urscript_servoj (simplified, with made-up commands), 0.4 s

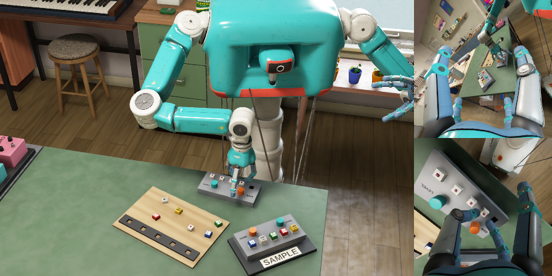R joints 57 36 -64 107 66 -94 10, 391 -121 56, 0 1 -100, 38 92 0, 18, tips 0 -16 123, 77 0 121, 0 15 124, -75 0 122. L joints 14 42 22 115 -61 88 -130, 369 284 322, 15 -97 -21, -99 -16 3, 126, tips 0 73 123, 73 0 123, 0 -73 123, -73 0 123. Torso joints 466. Base. Camera 1543 -213 1125, -79 -1 -62, 1 100 -2
right: servoj([0.9991, 0.6271, -1.1180, 1.8743, 1.1541, -1.6331, 0.1711])
right: rq_move(219)
right: set_thumb([0.000, -0.016, 0.123])
right: set_index([0.077, 0.000, 0.121])
right: set_middle([0.000, 0.015, 0.124])
right: set_ring([-0.075, 0.000, 0.122])
left: servoj([0.2499, 0.7336, 0.3909, 2.0136, -1.0625, 1.5276, -2.2723])
left: rq_move(0)
left: set_thumb([0.000, 0.073, 0.123])
left: set_index([0.073, 0.000, 0.123])
left: set_middle([0.000, -0.073, 0.123])
left: set_ring([-0.073, 0.000, 0.123])
set_torso([0.466])
set_base([0.000, 0.000, 0.0000])

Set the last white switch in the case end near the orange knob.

right: servoj([1.0210, 0.7212, -1.0518, 1.7587, 1.2219, -1.6159, 0.0334])
right: rq_move(217)
right: set_index([0.092, 0.000, 0.112])
right: set_middle([0.000, 0.015, 0.123])
right: set_ring([-0.093, 0.000, 0.111])
set_base([0.000, 0.000, 0.0004])
